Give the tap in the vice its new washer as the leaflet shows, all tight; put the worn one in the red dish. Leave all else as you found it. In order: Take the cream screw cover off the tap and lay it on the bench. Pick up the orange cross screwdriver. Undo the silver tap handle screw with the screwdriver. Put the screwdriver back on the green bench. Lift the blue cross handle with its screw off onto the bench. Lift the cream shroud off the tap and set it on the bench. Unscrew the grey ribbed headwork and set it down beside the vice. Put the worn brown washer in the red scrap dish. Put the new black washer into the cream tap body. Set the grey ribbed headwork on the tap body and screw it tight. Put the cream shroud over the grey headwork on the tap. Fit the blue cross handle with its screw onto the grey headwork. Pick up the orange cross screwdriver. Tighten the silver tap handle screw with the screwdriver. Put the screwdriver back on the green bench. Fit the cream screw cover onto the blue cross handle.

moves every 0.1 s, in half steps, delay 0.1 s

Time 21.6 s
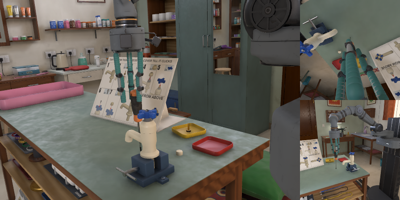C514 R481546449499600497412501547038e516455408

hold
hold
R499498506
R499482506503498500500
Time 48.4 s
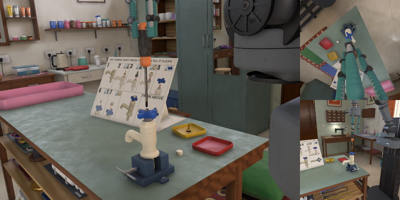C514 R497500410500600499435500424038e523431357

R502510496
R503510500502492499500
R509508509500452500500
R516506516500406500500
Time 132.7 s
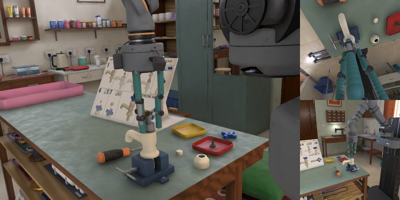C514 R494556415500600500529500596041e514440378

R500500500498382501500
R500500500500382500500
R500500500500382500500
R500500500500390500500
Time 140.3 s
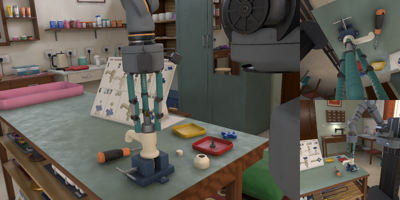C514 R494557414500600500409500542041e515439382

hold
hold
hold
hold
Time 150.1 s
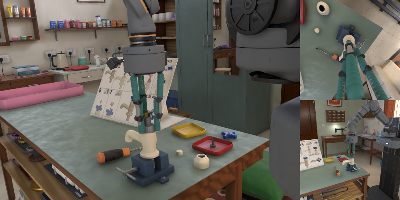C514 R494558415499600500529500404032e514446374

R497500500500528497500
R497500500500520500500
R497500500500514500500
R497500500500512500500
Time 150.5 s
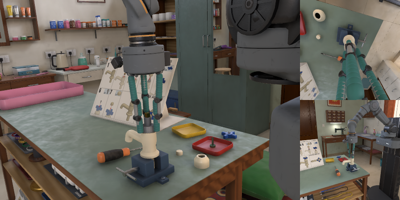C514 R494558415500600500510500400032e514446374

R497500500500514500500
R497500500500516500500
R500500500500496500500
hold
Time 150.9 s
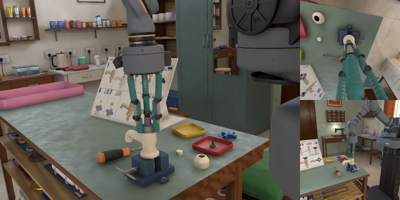C514 R494558415500600500502500400031e514446374

hold
hold
hold
R500500500500506500500
R500500500500512500500
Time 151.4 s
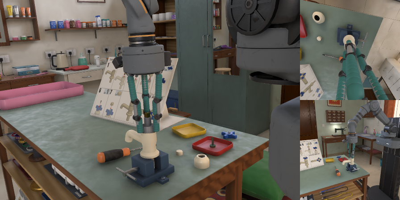C514 R494558415500600500505500400031e514446374

hold
R500500500500506500500
hold
hold
R500500500500504500525
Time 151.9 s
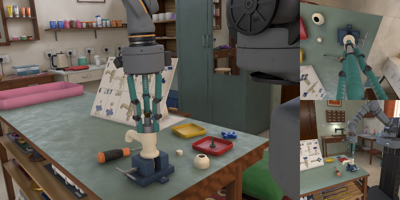C514 R494558415500600500501500400031e514446374

hold
hold
hold
hold
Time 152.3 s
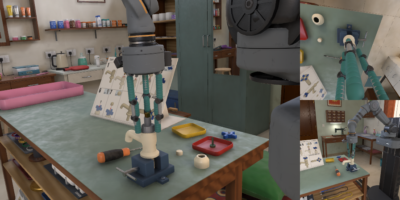C514 R494558415500600500500500400045e514446374

hold
hold
hold
R500484500
R500456500
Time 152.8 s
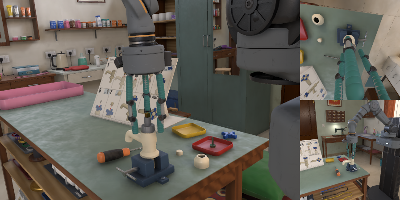C514 R494558415500600500499500400056e514446374

R511436505504486502500
R533430511512462503500
R561448520522444504500
R587482529530438501500
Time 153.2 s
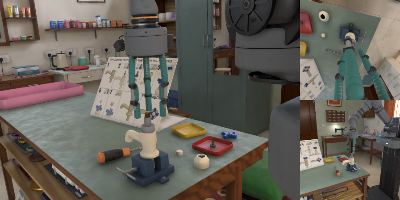C514 R497546416498600505512505401056e518439368

R593524530528440495500
R576562524516440488500
R563588519497440485500
R556602514480442482500
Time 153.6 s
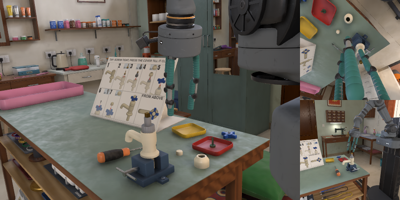C514 R515549421495597522555521419056e528435365

R551600513472446485500
R546590509474450491500e514568603
R536576506482460496500e514562571
R524562503493474497500e508548546
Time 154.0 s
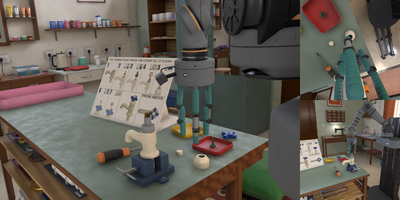C514 R526570424500600503584502446056e530448388

R511540502500486500500
R504516502
hold
hold
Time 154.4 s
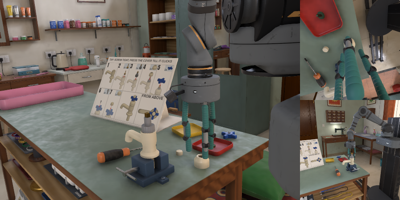C514 R530580425500600499591500458056e532455395

R499500498
R500512500
R498532501
R498542501
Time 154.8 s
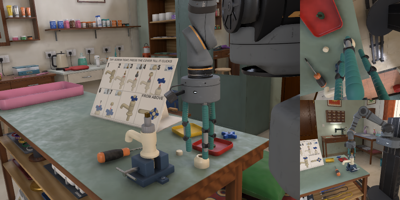C514 R530580425500600500591500458056e532456395

R500540500
R500526500
R500510500
hold
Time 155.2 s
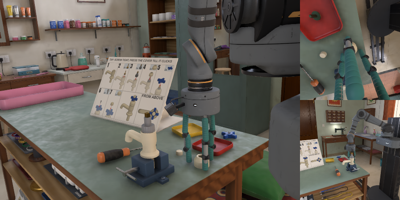C514 R530588425500600499591500458056e531462399

R500500500
hold
R501500502500500500479
hold
hold
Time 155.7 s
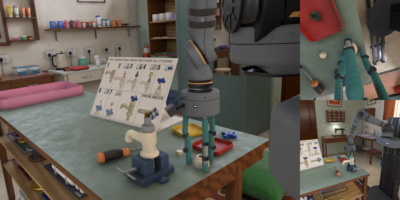C514 R530589425500600500591500458056e531462399

hold
hold
hold
hold
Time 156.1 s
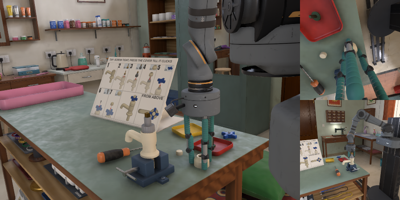C514 R530589425500600500591500458041e531462399

R499500498500500500492
R500496500
R500488500
R494466499
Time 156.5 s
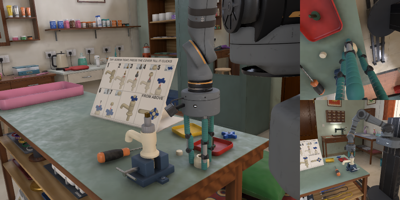C514 R530588425500600500591500458040e531462399

R484434494500500500504
R471412491
R462404488
R458404486
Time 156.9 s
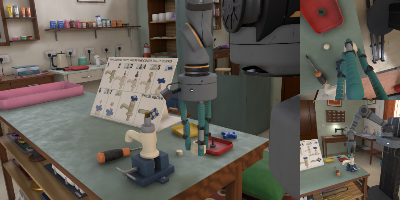C514 R526575424500600501591500458040e530452392

R454406487
R451406486
R451406486
R441422483
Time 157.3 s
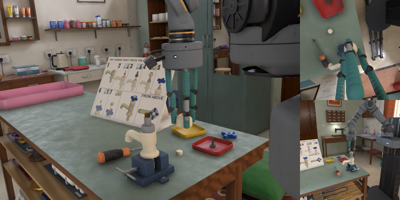C514 R517555421500600501591500458040e526440379

R425450477
R415484474
R419512477
R442532485
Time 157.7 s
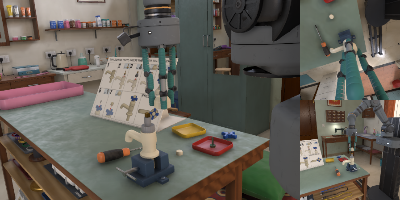C514 R502543417500600500591500458040e520436372

R473544493
R493538497
hold
hold
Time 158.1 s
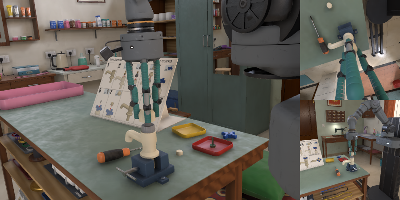C514 R494551414500600499591500458040e515440373

hold
hold
R501504502
R501508502
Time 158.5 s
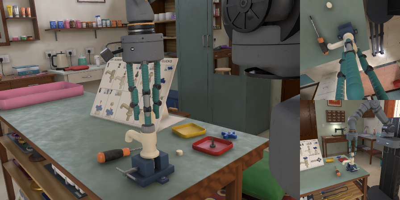C514 R494551414500600500591500458040e515440373

R501510502
R501510502
R500510500
R500510500
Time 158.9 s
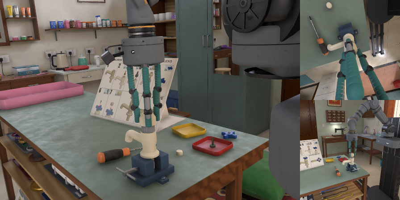C514 R494553415500600500591500458040e515441374

R500512500e499512498
R500512500
R500510500
R500510500
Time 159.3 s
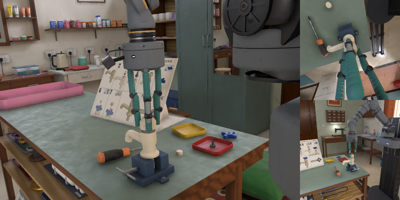C514 R494555415500600500591500458040e514443375

R500512500
R500510500
R500508500
R500500500
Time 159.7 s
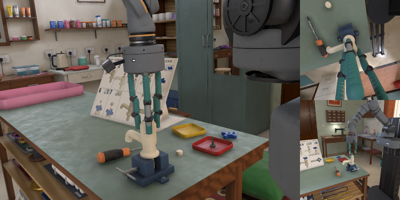C514 R494557415500600500591500458040e514444375

hold
hold
hold
hold
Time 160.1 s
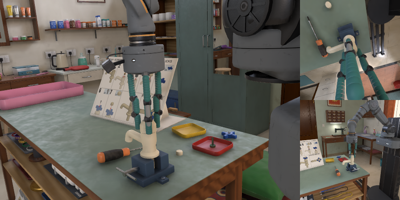C514 R494557415500600500591500458040e514444375

hold
R500500500500500500518
hold
hold
hold
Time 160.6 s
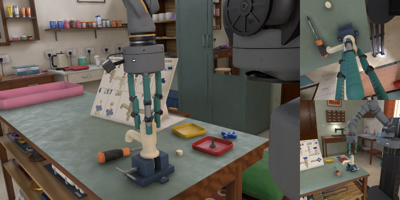C514 R494557415500600500591500458046e514444375

hold
hold
R500492500
R500466500
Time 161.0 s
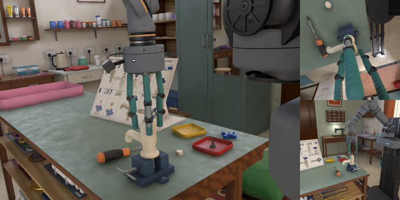C514 R494557415500600500591500458058e514444375

R505440504502492499500
R521432519507472500500
R541442540514452500500
R563470561522444497500
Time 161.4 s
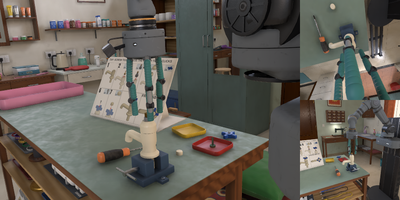C514 R496547416500600503594501467058e517439371

R576500571530442491500
R578522575536444484500
R574532570536446479500
R570538568530446473500
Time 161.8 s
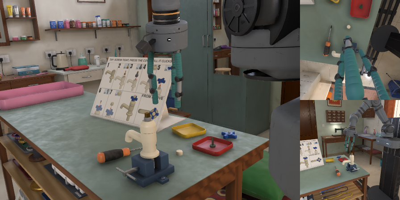C514 R511545431501597524600497509058e524435370

R569542566522448472500
R569546566511448470500
R570546563496450471500
R569546562484452474500e533526597
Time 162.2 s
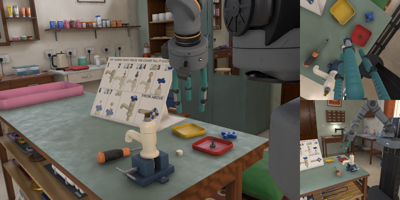C514 R527554445506591540586474545058e528441377

R566548561476454480500e542522610
R563546553472456488500e555522618
R558540547469456495500e564524614
R559542549467454499500e572534608
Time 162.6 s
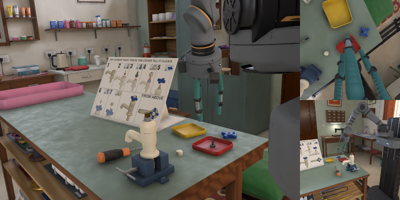C514 R541564458509596528561473575058e537447401

R563546553465448503500e580554608
R566550554469446505500
R560546553479450508500
R547540542489460505500
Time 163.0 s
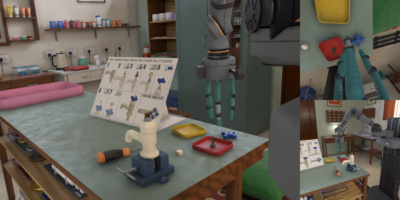C514 R554573469503600505528494596058e553458423

R533538528497474502500
R516532516501484502500
hold
R501502502
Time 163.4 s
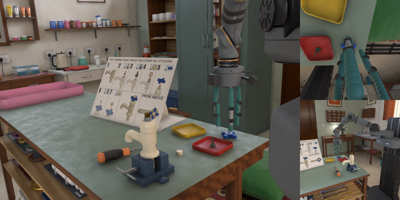C514 R562582475500600499507501600058e561468432

hold
hold
R501516502
R501532502
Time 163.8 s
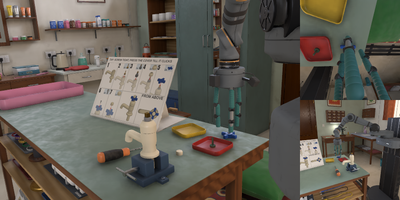C514 R562582476500600500506500600058e561468432

R501534502
R500526500
R500514500
R500504500500502500500
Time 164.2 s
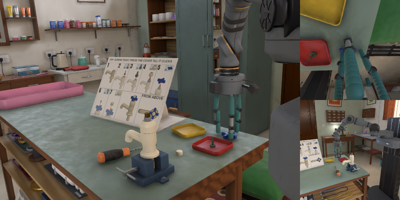C514 R562588476500600500506500600058e561473434

hold
hold
R500500500500500500480
hold
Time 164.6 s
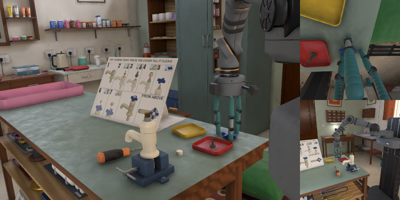C514 R562589476500600500507500600058e561473434

hold
hold
hold
hold
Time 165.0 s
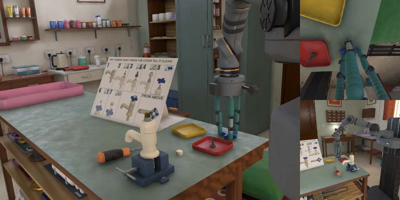C514 R562589476500600500507500600045e561473434

hold
R500500500500500500490
R500498500
R500492500
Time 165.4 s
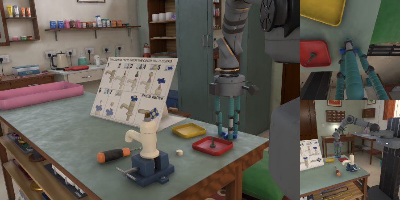C514 R562589476500600500507500600045e561473434

R497482495
R479462481
R456446463
R441442449499502498500
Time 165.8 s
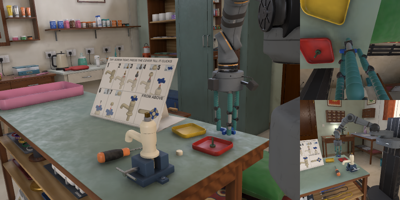C514 R559583473500600501507499600044e560469432

R434446442
R433450440497502500500
R431452438
R430450440498502501500
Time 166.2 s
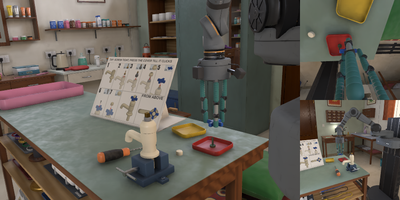C514 R545571461500600501509499600044e550455422

R430450440
R431450438497502500500
R433450440497502500500
R431450441497502500500
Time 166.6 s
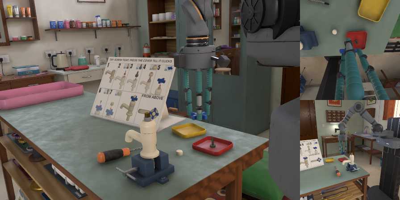C514 R530560448500600501510499600044e540445409

R430450440
R431452441500502500500
R431452441500502500500
R431454438
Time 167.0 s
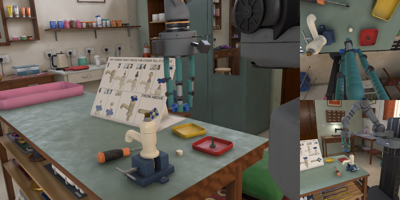C514 R515549435500600501512499599044e532437395

R431460438497502500500
R435474443
R440486450
R452498460498502501500
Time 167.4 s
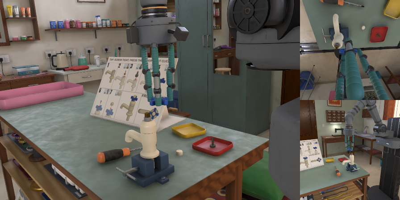C514 R501542422500600500513500599044e526433383

R469504473
R483506487
R495502496
R500500500
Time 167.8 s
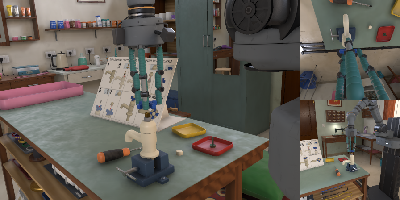C514 R494542417500600500513500599044e522433379

hold
hold
R500504500502504499500
R500508500502508499500
R499510498
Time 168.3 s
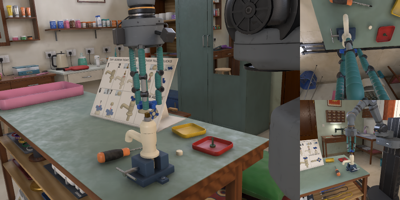C514 R494543417500600500515500599044e522433379

R500510500
R500510500
R500510500
R500510500
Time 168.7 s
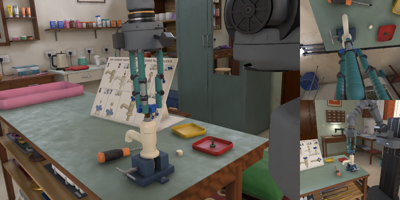C514 R494545417500600500517500599044e521434379

R500510500
R500510500
R500510500
R500510500
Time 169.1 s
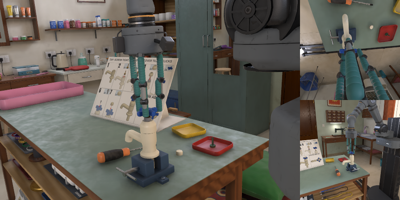C514 R494547417500600500517500599044e520435380

R500508500
R500506500
hold
hold
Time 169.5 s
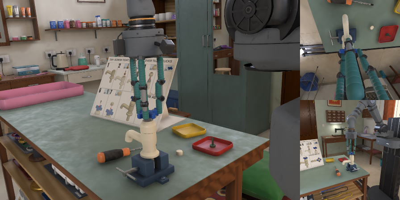C514 R494548417500600500517500599044e520435381

R498500501
hold
hold
hold
R500500500500500500510
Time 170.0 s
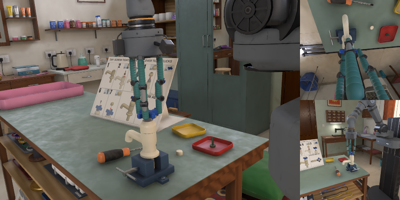C514 R494548417500600500517500599044e519435381

hold
hold
hold
hold
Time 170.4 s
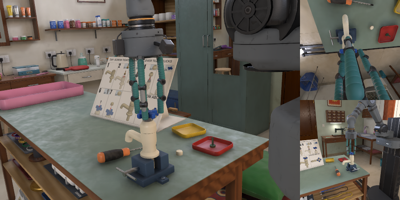C514 R494548417500600500517500599055e519435381

R500488500
R500468500
R479460512505480504500
R448462530513454508500
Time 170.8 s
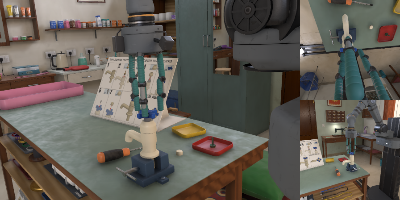C514 R494545417500600500517500599055e521434380

R420482543521438512500
R406504550528434515500
R412536548524432510500
R423562540516432501500
